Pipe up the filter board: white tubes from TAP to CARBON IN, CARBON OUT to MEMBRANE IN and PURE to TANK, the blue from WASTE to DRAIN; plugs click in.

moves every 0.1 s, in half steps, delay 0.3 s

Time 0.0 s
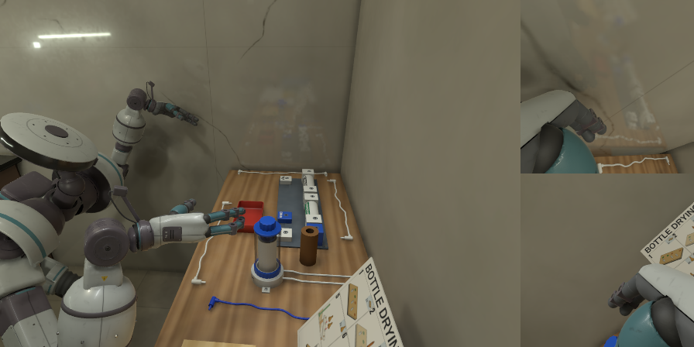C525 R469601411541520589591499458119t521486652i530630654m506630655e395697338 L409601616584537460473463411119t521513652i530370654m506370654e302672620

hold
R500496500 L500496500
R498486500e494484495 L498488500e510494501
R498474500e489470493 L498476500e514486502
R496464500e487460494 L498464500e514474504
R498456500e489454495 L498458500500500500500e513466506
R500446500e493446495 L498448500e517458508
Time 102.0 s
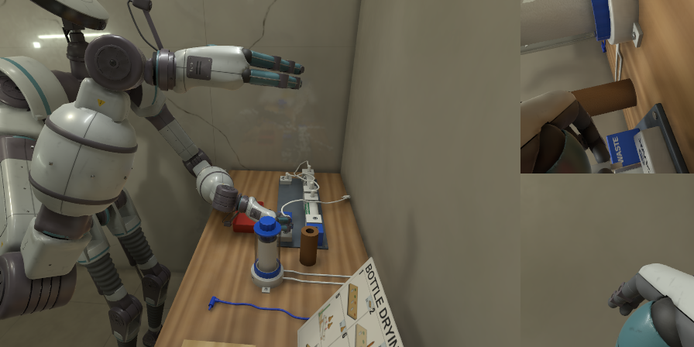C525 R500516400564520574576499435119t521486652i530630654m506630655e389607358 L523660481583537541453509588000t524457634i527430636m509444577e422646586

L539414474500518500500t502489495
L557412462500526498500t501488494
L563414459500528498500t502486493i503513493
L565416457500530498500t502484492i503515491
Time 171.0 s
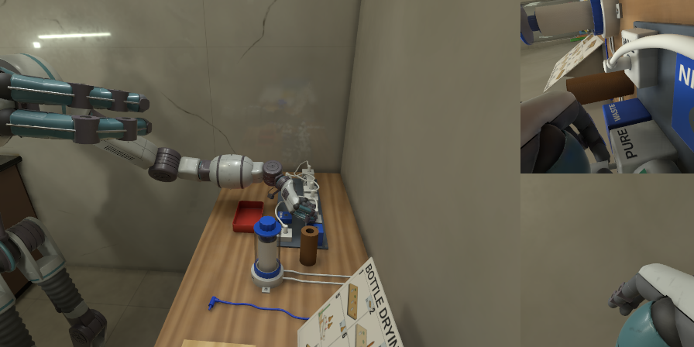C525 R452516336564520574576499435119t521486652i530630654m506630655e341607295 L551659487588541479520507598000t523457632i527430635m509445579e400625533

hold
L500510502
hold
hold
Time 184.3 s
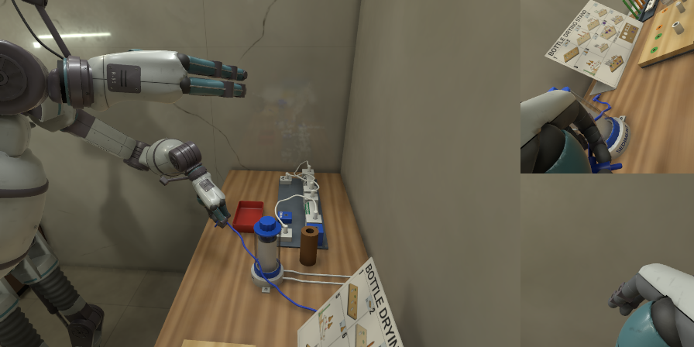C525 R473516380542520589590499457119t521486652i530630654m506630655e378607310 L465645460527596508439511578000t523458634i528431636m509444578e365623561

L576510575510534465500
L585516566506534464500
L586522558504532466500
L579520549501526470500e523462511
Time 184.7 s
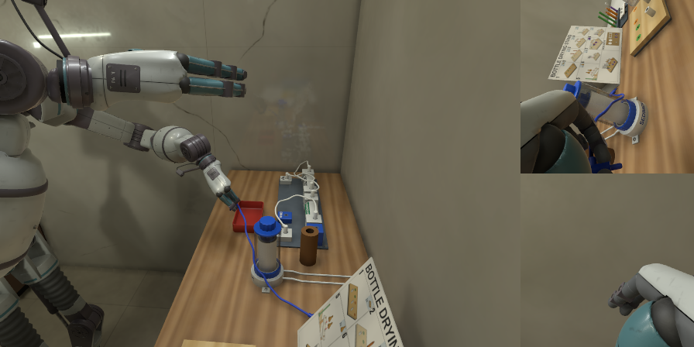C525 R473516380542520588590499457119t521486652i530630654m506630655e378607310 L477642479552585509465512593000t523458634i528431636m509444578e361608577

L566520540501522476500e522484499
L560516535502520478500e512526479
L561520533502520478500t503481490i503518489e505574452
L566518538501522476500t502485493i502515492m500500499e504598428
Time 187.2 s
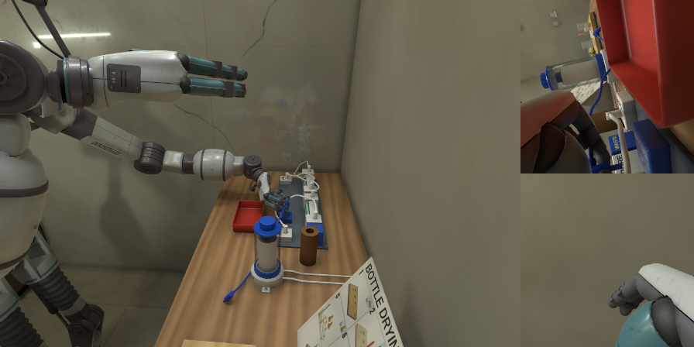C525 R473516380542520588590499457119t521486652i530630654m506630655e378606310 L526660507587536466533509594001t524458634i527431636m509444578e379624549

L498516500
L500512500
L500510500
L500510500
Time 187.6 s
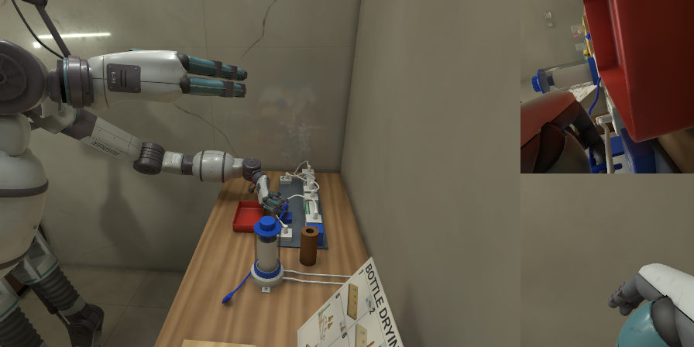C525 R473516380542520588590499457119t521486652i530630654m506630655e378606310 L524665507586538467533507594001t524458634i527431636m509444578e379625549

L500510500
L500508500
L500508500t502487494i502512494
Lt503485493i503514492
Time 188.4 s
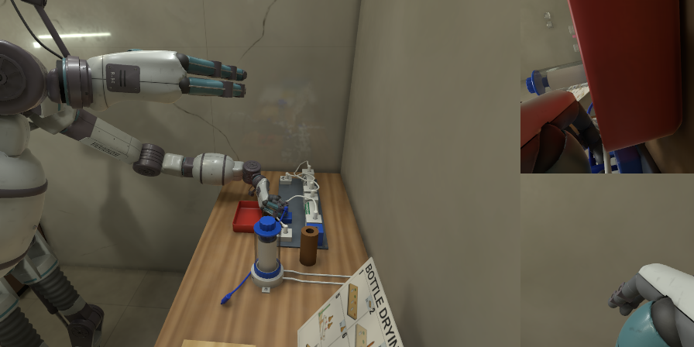C525 R473516380542520588590499457119t521486652i530630654m506630655e378607310 L524668507586538467533507594000t523458634i527431636m509444578e379625547

hold
hold
hold
hold
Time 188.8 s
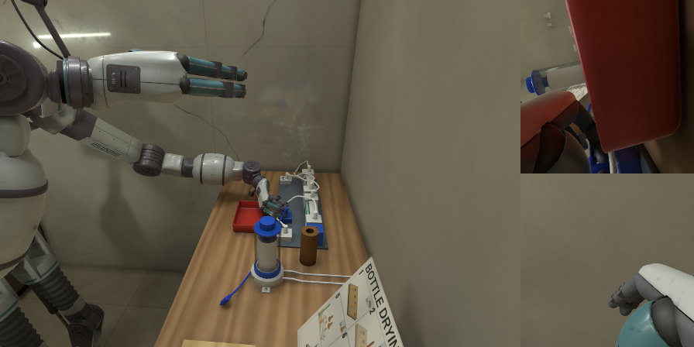C525 R473516380542520588590499457119t521486652i530630654m506630655e378607310 L524668507586538467533507594000t523458634i528431636m509444578e379625547

hold
Lt504482491i504517490
L500502500t504480490i504518489
L500506498t504478488i504520487
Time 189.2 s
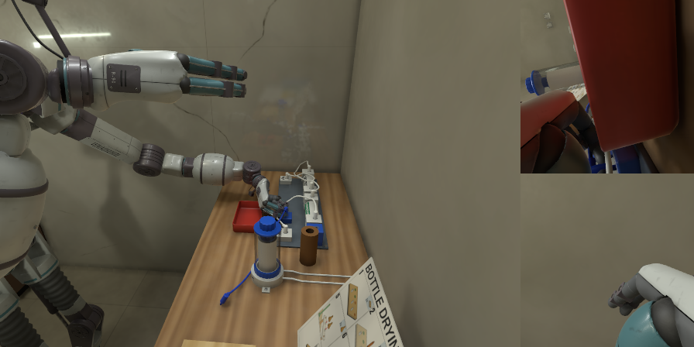C525 R473516380542520588590499457119t521486652i530630654m506630655e378607310 L524668507586538467533507594000t523458634i527431636m509444578e379625547

L500510498i505521486
L500510500
L498512502t504477488
L500510500
hold
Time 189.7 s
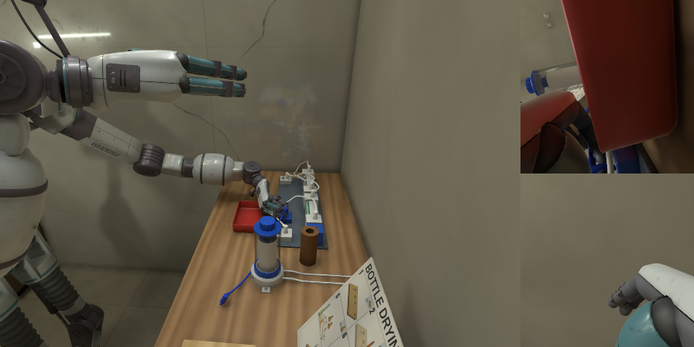C525 R473516380542520588590499457119t521486652i530630654m506630655e378606310 L524668507586538467533507594000t523458634i527431636m509444578e379625547

hold
hold
L500504500t505481489i504518488m500501502
L498498500t503491494i501506494m500501507
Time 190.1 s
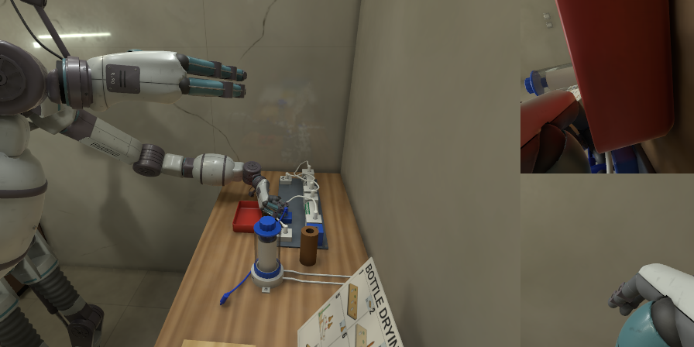C525 R473517380542520588590499457119t521486652i530630654m506630655e378607310 L524669507586538467533507594000t522458634i527431636m509444578e379626547

L487494505t502502499i499493498m500502512
L479484510t502505500i499489499m500499509e475498527
L481462512t501506500i499489500m500500507
L493446511m500500504
L511454511t500502500i500498500
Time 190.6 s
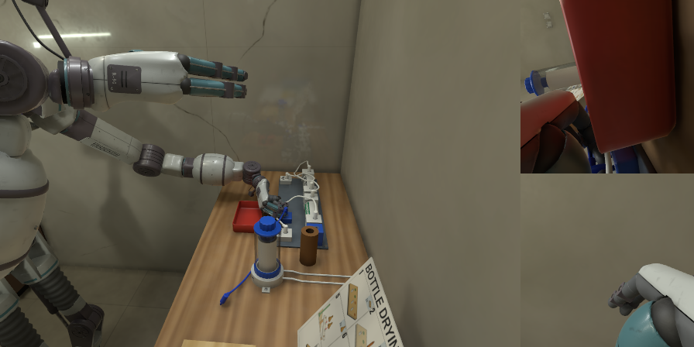C525 R473517380542520588590499457119t521486652i530630654m506630655e378607310 L524669507586538467533507594001t523458633i527429635m509446585e378626548

L521474512i500501500
L523498513
L517510508t500499500
L510516503
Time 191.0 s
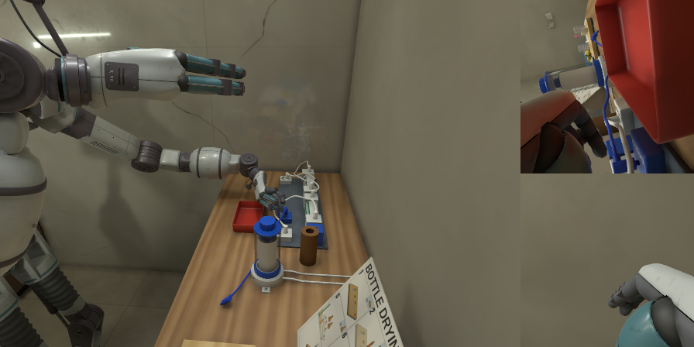C525 R472516380542520588590498457119t521486652i530630654m506630655e378606310 L522659510586538467533507594011t524464633i526419635m509446592e376623553

L504518502
L500520502
L500524500502500500500
L500530500
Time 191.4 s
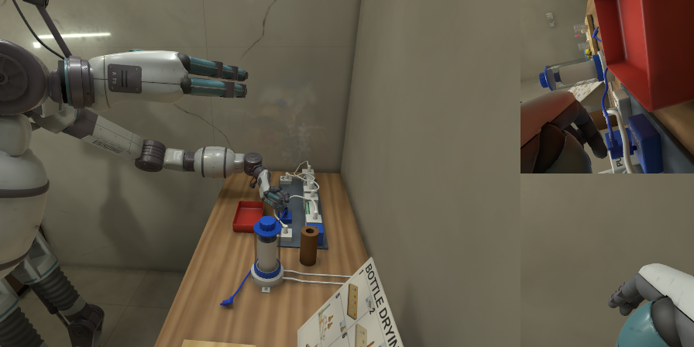C525 R473516380542520588590499457119t521486652i530630654m506630655e378606310 L526660511586538467533507594010t524463633i526420635m509446593e380622551

L502532500i500501500
L500530500
hold
Li500502500
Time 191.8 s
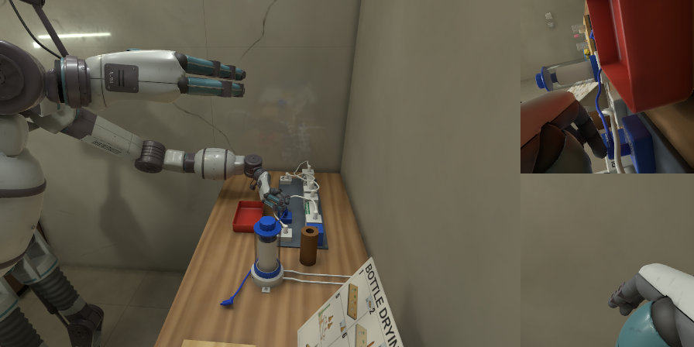C525 R472516380542520588590499457119t521486652i530630654m506630655e378607310 L526662512587537467533507594010t524463633i526420635m509446593e381623549

hold
hold
Ri499500500m500492500
Ri496500500m500468494 Li501503501
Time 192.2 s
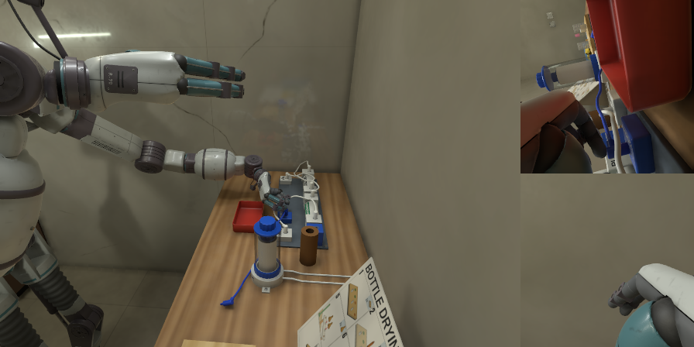C525 R472517380542520588590499457119t521486652i530630654m506630655e377607311 L526662512587537466533508594010t524463633i526419635m509446593e382623548

Ri493500499m501438471
Ri493500499m502437445
hold
hold
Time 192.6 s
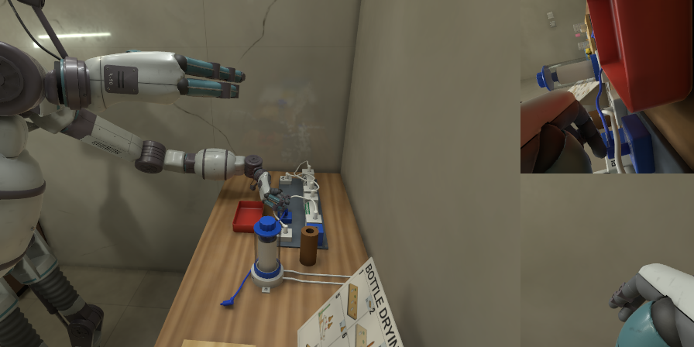C525 R472517380542520589590499457112t521486652i527629654m506608651e378607311 L526662512586537466533508594010t524463633i526420635m509446593e382623548

Rm501497491
Rm501499493
hold
Li501503500
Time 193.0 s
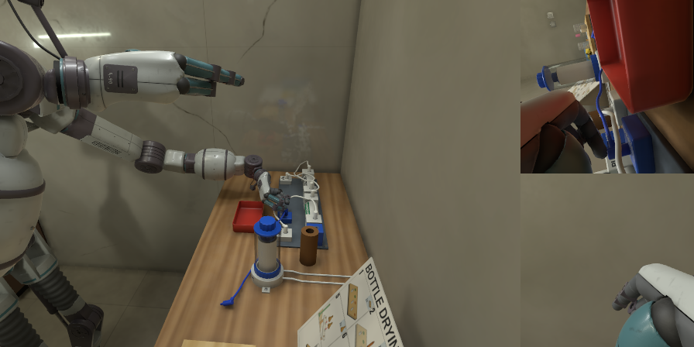C525 R472516380542520588590499457086t521486652i522629653m508555599e378607310 L526662512586537466533508594010t524463633i526420636m509446593e381623549

hold
hold
R509534505492490501500t500502501i500491502 L502490502t499502500i500501500e492492519
R513570510484478500500t500505501i500488502 L503448506504496502500t500503500i500500499e486480537
R515600514478466501500t500508501i500486501 L507400525506488505500t500502500i500498499e482464556
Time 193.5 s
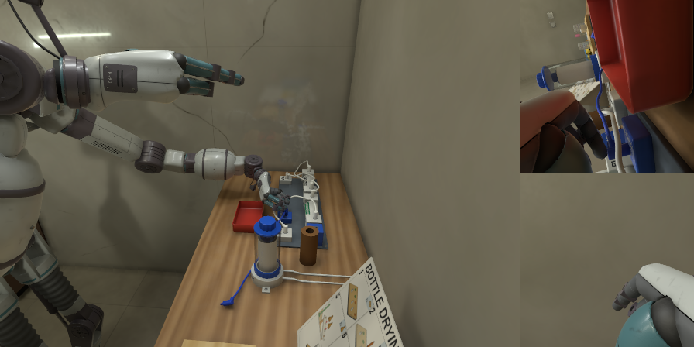C525 R472516380542520588590499457086t521486652i522629653m509555593e378607310 L526662512586537466533508594009t524463633i526420636m509446593e381623549

R509608513474460499500t500510501i500489500 L507376545505480511500i500497500e482444568
R507628511472458501500t500512501i500490500 L502402569506472521500
R510634515472458501500i500490499 L507434581505466525500
R516630516472460501500i500489493 L513474582503468523500
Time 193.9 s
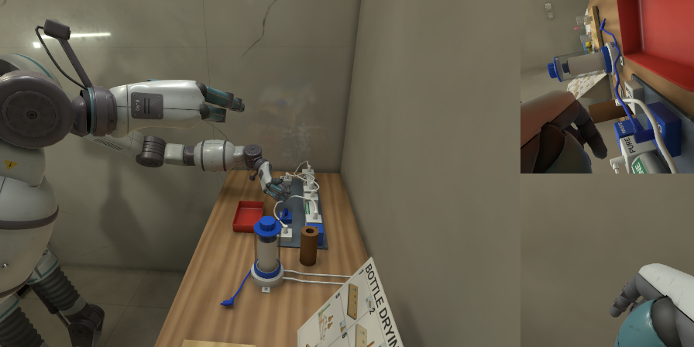C525 R474531383526532591597495474073t522491653i522615654m509555593e373609308 L528648516587541473527506596012t524465633i526420635m509446593e379619556

R518632518470460501500t499502498i501489487e507508513 L510516568502474520500
R516630520470460501500t500505499i503491484 L505526541501484512500
R512626519472460497500t500508500i503492488
R508624519472460495500t500508498i502491493
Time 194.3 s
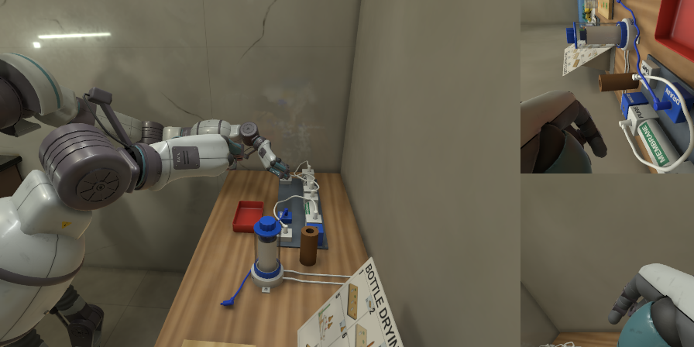C525 R475559385499551586600492505055t522502654i522600650m509555593e369611307 L529637532583556494504505600012t524465633i526418635m509446593e377606569

R506628519473460493500t501510492i501490498
R508628519475462491500t502512484i500494500
R510628521475462487500t502511482i500495500
R509628523476462485500t501510488
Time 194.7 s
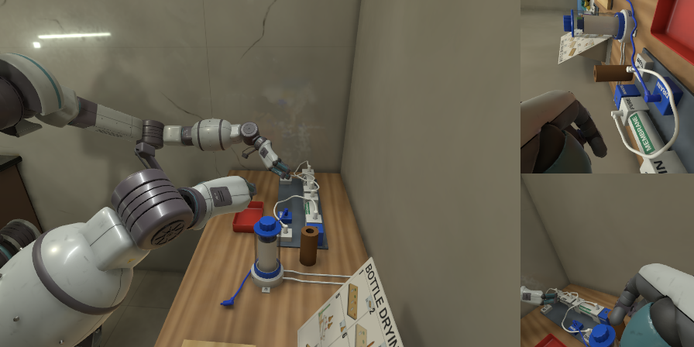C525 R476586389478567571593494536040t522511652i525588635m509555593e372613311 L529639536581558498499505600013t524465633i526418635m509446593e376605570

R508626521478462483500t500510495i500498500
R504626521480462484500t500509498
R502626520480464482500t500507499
R504626521480464480500t501503500
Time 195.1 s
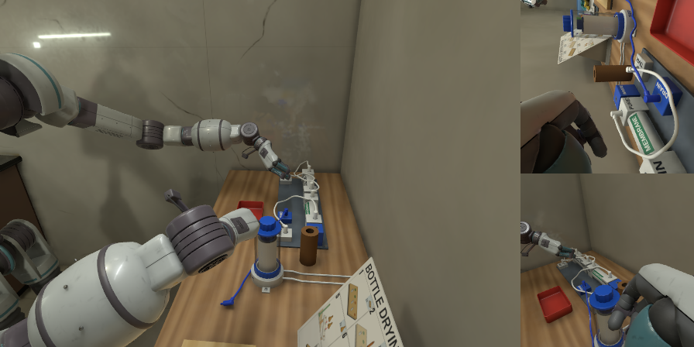C525 R478613393467580550579494561022t524526634i526582635m509555593e376614316 L529639536581558498499505600013t524465633i526418635m509446593e376605570

R504628521480462480500t501502500 L500504500
R503628523480462480500t501500499i501497499m500500499
R502624520482462480500t500499500i500500499m499500500
R500606516484466480500t499500500i500501500m499500500
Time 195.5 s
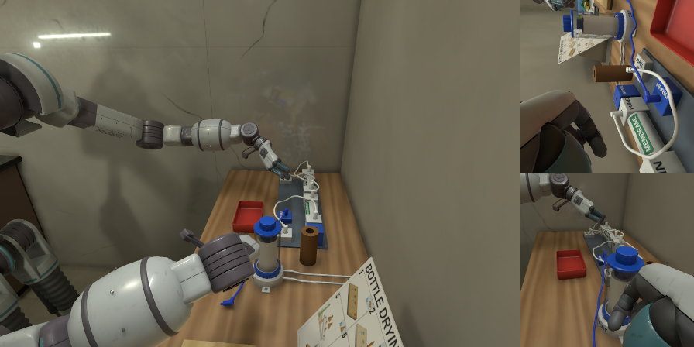C525 R479640396468590529559495581014t524534633i526582635m509555593e379617323 L529639536581559498499505600013t524465633i526418635m509446593e376605570

R499580510488472483500t500501500m500500501
R499542506493484489500t500501500
R500516500496494496500
hold
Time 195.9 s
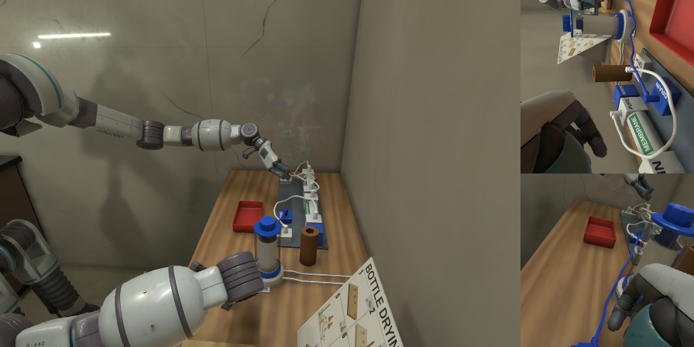C525 R479664399476597510535499594014t524534633i526581635m508555593e382620331 L529640536581559498499505600013t524465633i526418635m509446593e376605570

hold
hold
hold
hold
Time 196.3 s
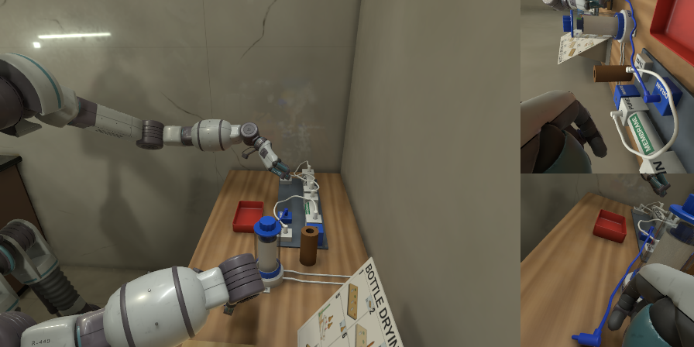C525 R480668399479598506530500595013t524535633i526582635m508555593e382621333 L529640536581558498499505600013t524465633i526418635m509446593e376605570

L498502502
hold
L500502500
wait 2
R496472502497500492500
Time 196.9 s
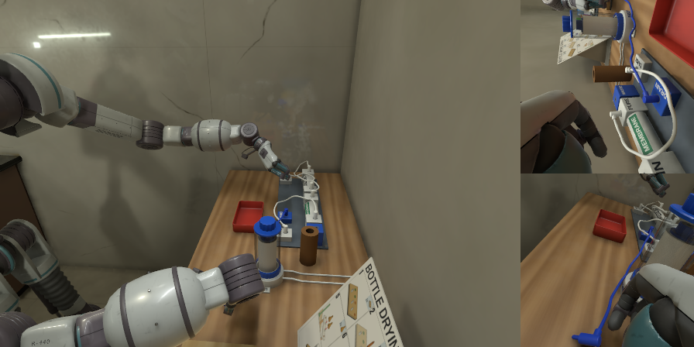C525 R480668399479598506530500595013t524535633i526582635m508555593e382621333 L529640536581559498499505600013t524465633i526418635m509446593e376605570

R490450503492500481500
R483458504486502468500
R477488505483502458500
R475510505481502454500
R477516505481502454500
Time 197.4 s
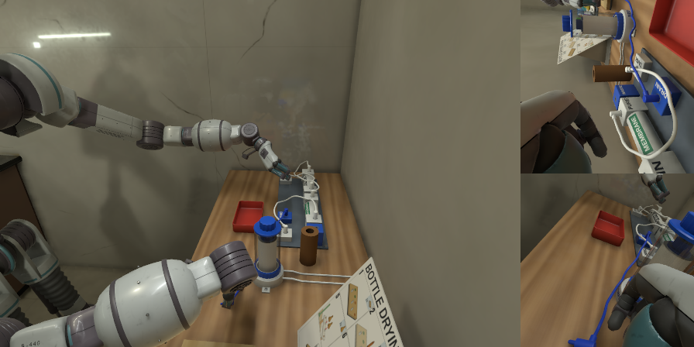C525 R479661399488599502531501595013t524535633i526582635m508555593e380620329 L529640536581558498499505600013t524465633i526418635m509446593e376605570

R479518506483502458500
R483516506486502466500
R492510503492502481500
R498504502
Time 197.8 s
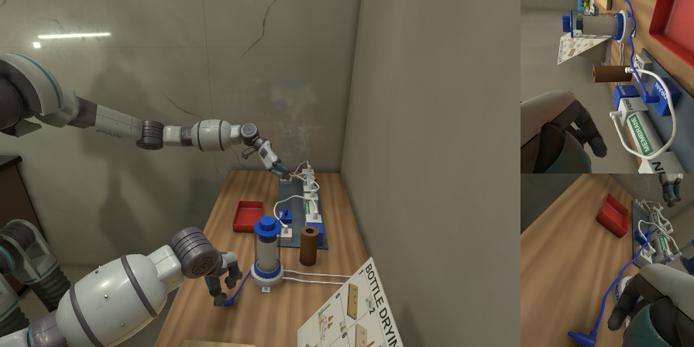C525 R476663400521597488533505594013t524535633i526582635m508555593e368625321 L529640536581559498499505600013t524465633i526418635m509446593e376605570

hold
R500502500500500500500
hold
hold
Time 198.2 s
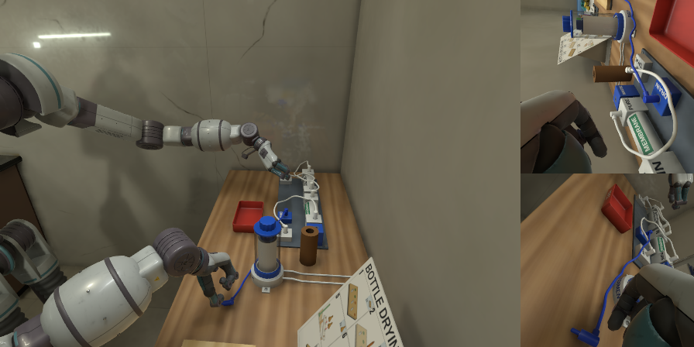C525 R474664400532593483535505594013t524535633i526582635m508555593e362628318 L529640536581558498499505600013t524465633i526418635m509446593e376605570

R493512507504496496500
R488526517511492493500
R486538519513490491500
R492534515513492491500
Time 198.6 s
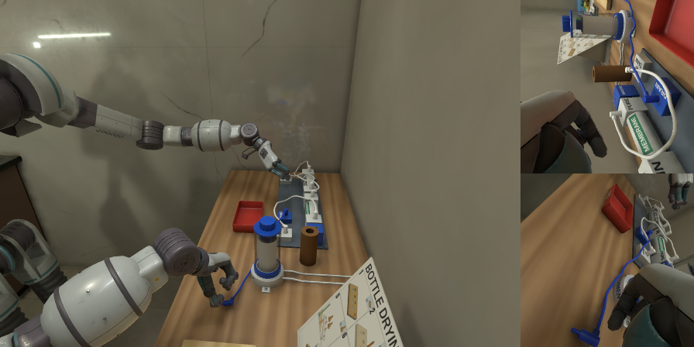C525 R474664400533593483535505594013t524535633i526582635m508555593e362628318 L529640536581559498499505600013t524465633i526418635m509446593e376605570

R499530508509494493500
R506524501
R508520499
R508518499
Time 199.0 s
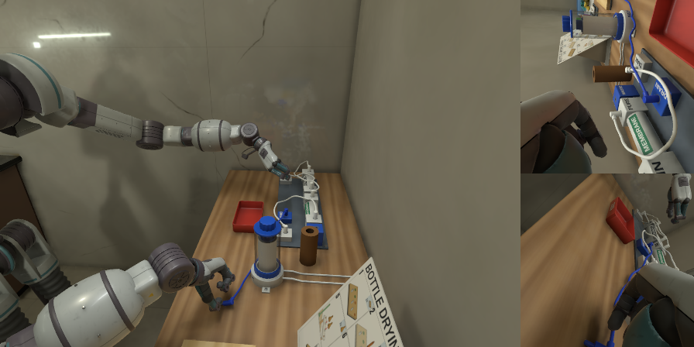C525 R472671404539592493529495596013t524535633i526582635m508555593e356631318 L529640536581559498499505600013t524465633i526418635m509446593e376605570

R508518497
R508516497
R510516497
R510516497
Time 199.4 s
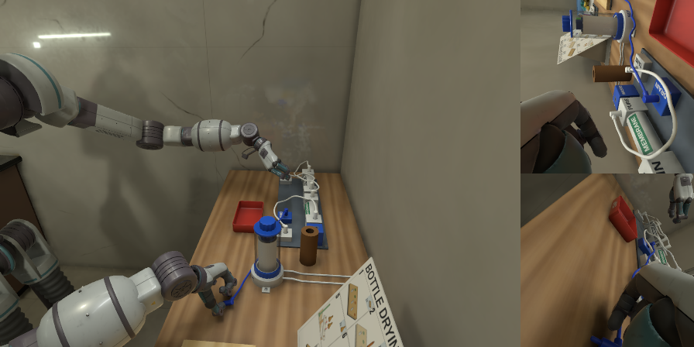C525 R474675404539592494528494596013t524535633i526582635m508555593e356632319 L529640536581559498499505600013t524465633i526418635m509446593e376605570

hold
R500506500
Rt500500501i500498500
Rt500504501i500495500
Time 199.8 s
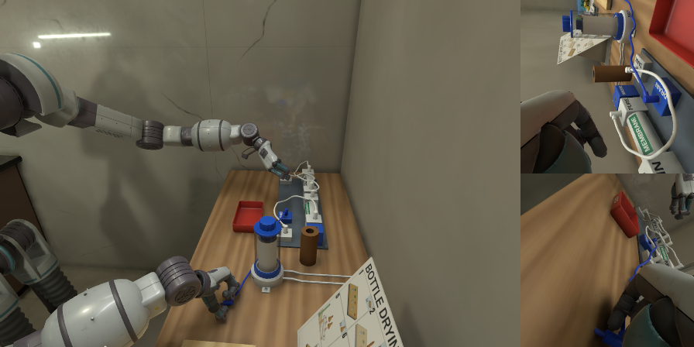C525 R476678403540592494528494596013t524535633i526582635m508555593e356632320 L529640536581559498499505600013t524465633i526418635m509446593e376605570

R500506500
Ri500495500
Ri500495500
hold
Rt500501500i500496500
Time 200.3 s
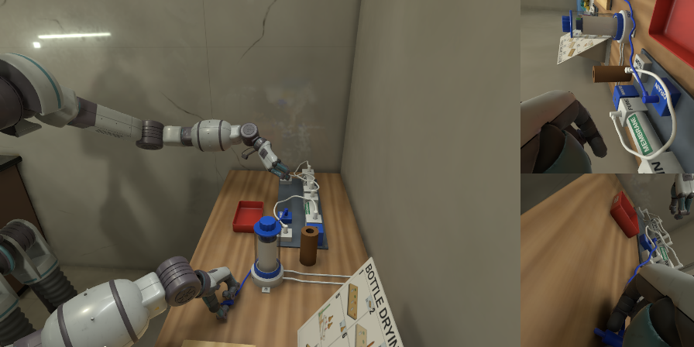C525 R476678403540592494528494596008t524539633i526578635m509555593e356632320 L529640536581559498499505600013t524465633i526418635m509446593e376605570

Rt500503500i500496500
Ri500496501
Rt501499500i500501500
Rt501506497i501494497m500500498
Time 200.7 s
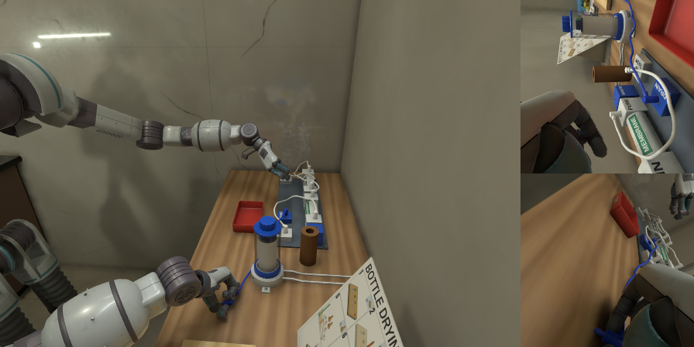C525 R476678403540592494528494596004t524540633i527574635m509555593e357632320 L529640536581559498499505600013t524465633i526418635m509446593e376605570

Rt502514493i502488493m500499496
Rt503519491i504483491
Rt503519491i503483491m500500496
Rm500500496
